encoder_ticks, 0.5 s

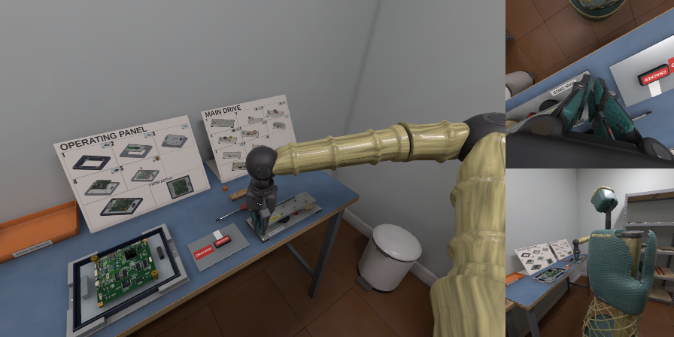R joints 108 57 68 129 94 79 -79, 568 -211 54, -1 0 -100, 52 85 0, 8. Torso joints 590. Base. Head -20 35. Camera 133 -30 605, 77 -27 -58, -33 -94 0
3282,2698,2824,3514,3120,2949,1146,8,590,0,0,2048,1826,2452

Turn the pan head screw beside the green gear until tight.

3284,2680,2820,3494,3128,2940,1809,0,590,0,0,2048,1826,2452
